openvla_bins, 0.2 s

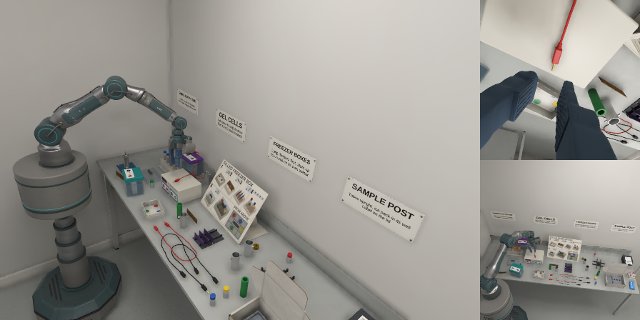R -376 28 1755, -11 97 20, 81 20 -55, 27. Base. Camera 1920, 8 -89 -45

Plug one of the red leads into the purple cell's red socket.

129 148 139 123 142 132 76 128 128 128
